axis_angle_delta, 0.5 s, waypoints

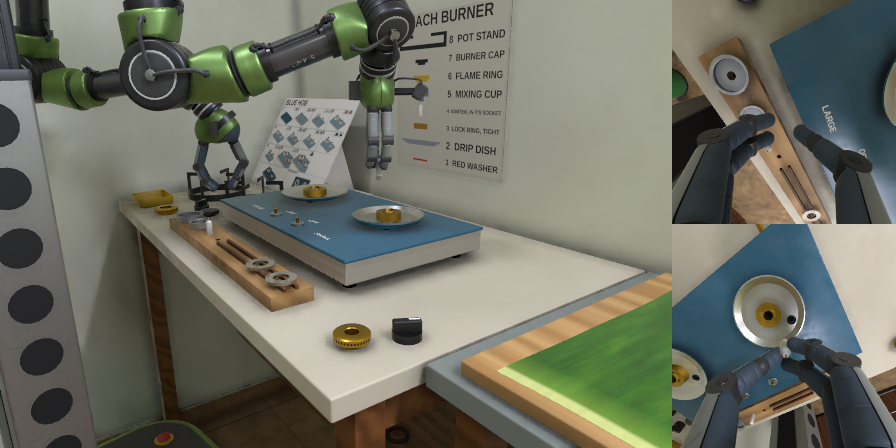R 382 -401 1000, 0 2 -100, -61 -79 -1, 0, tips 0 -10 145, 12 12 147, -12 3 145. L 277 -58 932, 1 0 -100, 76 -64 0, 20, tips 0 19 145, 12 -18 146, -12 -18 146. Base. Camera -264 -991 1131, 65 71 -27, 73 -69 -3

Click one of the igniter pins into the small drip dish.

right position: 0.0 -1.5 -6.9; rotation: -0.75 0.45 -0.48 0.8; gripper: 0.0; thumb: 0.0 0.4 -0.2; index: 0.0 -0.8 -0.3; middle: 0.0 0.0 0.0
left position: 0.0 0.0 0.0; gripper: 2.0; thumb: 0.0 0.0 -0.1; index: 0.0 0.0 0.0; middle: 0.0 -0.1 0.0
base: 0.0 0.0 0.0
